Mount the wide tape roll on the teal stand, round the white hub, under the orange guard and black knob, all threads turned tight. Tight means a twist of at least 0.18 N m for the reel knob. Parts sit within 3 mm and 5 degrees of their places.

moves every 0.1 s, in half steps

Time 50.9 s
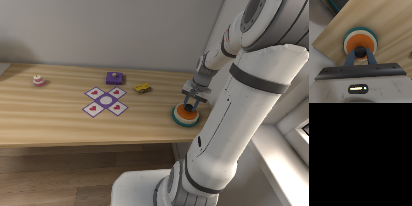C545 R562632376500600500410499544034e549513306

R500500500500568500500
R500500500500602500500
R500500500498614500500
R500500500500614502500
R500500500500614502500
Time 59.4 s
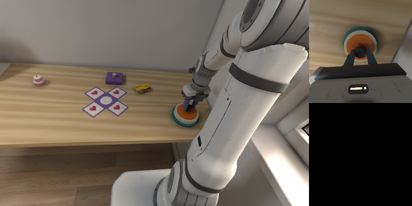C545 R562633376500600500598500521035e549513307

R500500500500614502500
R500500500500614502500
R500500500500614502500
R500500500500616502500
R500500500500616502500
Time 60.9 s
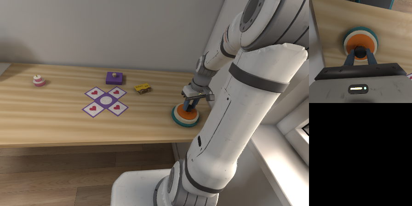C545 R562633376500600500404500473035e549513307

R500500500500568500500
R500500500500528500500
hold
hold
R500500500500498500510
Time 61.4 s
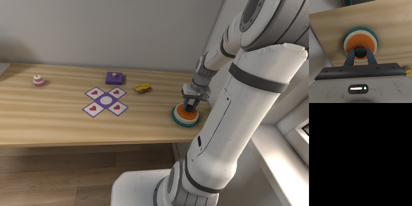C545 R562633376500600500400500494035e549513307

R500500500500500500508
R500500500500500500500
hold
R500500500500492500500
R500500500500454500500
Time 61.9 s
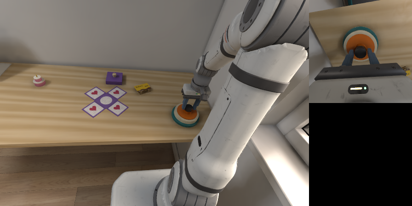C545 R562633376500600500401500488043e549513307

R500500500500412500500
R500500500500390500500
R500498500500386500500
R500498500500386500500
R500500500500386500500
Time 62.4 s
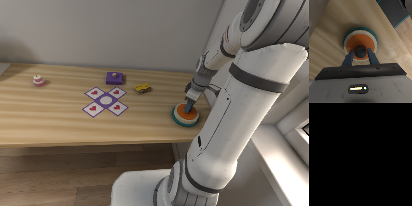C545 R562633376500600500455500411043e549513307

R500500500500386500500
R500500500500386500500
R500500500500386500500
R500500500500386500500
R500500500500386500500
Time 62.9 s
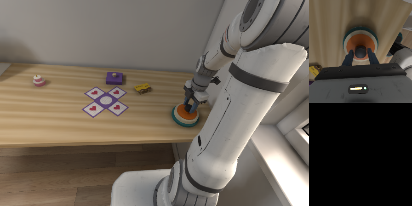C545 R562633376500600500553500415043e549513308

R500500500502386500500
R500500500502386498500
R500498500500386498500
R500498500500384498500
R500500500500384500500
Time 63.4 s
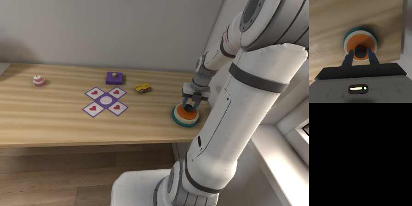C545 R562633376500600501600500502043e549513307

R500500498500386500500
R500500500500386500500
R500500500500386498500
R500500500500386498500
R500500500500386498500
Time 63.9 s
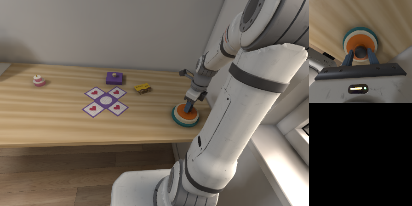C545 R562633376500600500550500586043e549513307

R500500500500386500500
R500500500500386500500
R500500500500386500500
R500500500500386498500
R500498500500386498500
